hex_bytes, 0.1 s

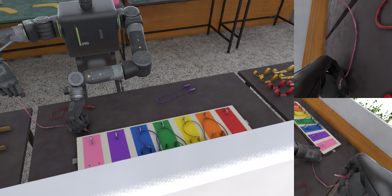R -485 548 671, 14 99 9, 58 0 -82, 0, tips 18 35 106, 19 55 108, 6 45 63, -10 43 56, -22 42 51. L -286 747 663, 47 84 -27, 50 0 87, 1, tips 17 -34 106, 19 -56 108, 6 -44 67, -10 -41 60, -21 -40 54. Base. Camera 748, -1 65 76, 100 1 0

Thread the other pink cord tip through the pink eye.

7EA7F7803800800800FFF800800800800800800800800800800800800800800800800800800800800800FFF800800800800800800800800800800800800800800800800800800
